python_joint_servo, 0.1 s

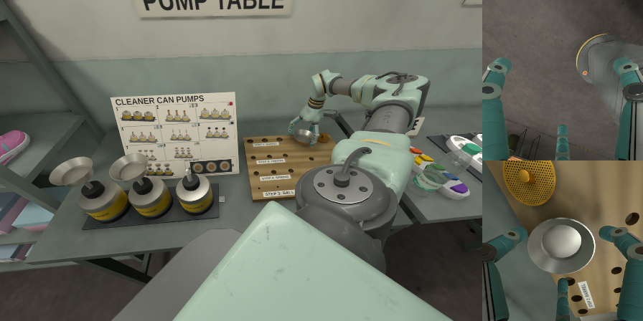R joints 71 96 -91 67 -105 85 39, 253 -741 42, 0 0 -100, 7 100 0, 109, tips 0 -61 146, 54 31 146, -55 32 146. L joints 99 84 -84 134 -122 124 -63, 301 382 189, 0 0 -100, 33 -95 0, 142, tips 0 82 147, 71 -41 147, -71 -41 147. Torso joints 447. Base. Head -50 48. Camera 73 -61 568, 43 -52 -74, -77 -64 0
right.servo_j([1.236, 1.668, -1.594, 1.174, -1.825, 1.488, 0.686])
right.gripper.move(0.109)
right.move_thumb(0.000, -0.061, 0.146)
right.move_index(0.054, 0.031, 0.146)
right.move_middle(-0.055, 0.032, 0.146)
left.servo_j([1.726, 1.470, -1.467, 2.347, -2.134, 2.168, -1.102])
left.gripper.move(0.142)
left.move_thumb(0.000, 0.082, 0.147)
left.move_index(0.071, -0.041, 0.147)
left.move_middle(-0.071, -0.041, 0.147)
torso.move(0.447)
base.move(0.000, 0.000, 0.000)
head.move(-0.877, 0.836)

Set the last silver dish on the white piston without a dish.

right.servo_j([1.205, 1.639, -1.651, 1.139, -1.741, 1.388, 0.701])
right.gripper.move(0.100)
right.move_thumb(0.000, -0.058, 0.146)
right.move_index(0.050, 0.029, 0.146)
right.move_middle(-0.050, 0.029, 0.146)
